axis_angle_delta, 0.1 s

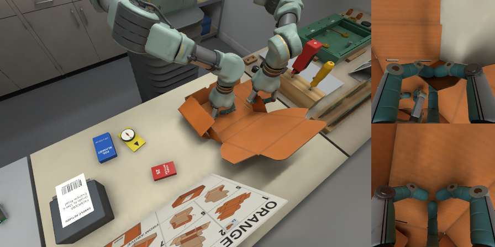R 524 -19 -4, 1 0 -100, 100 -9 1, 14, tips 0 -17 126, 13 6 126, -13 6 126. L 580 115 50, 0 0 -100, 84 54 0, 3, tips 0 10 131, 7 -2 129, -9 -5 131. Base. Camera 807 -365 578, -46 30 -84, 54 84 1

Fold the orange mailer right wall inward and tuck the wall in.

right position: -0.1 -0.2 -1.3; rotation: -0.61 0.79 -0.02 0.4; gripper: 2.9; thumb: 0.0 -0.6 0.6; index: 0.6 0.5 0.6; middle: -0.6 0.4 0.6
left position: -0.1 0.0 0.0; rotation: -0.56 -0.41 0.72 0.7; gripper: 0.0; thumb: 0.0 -0.9 -0.6; index: -1.1 0.4 -0.8; middle: 1.4 0.8 -1.2
base: 0.0 0.0 0.0
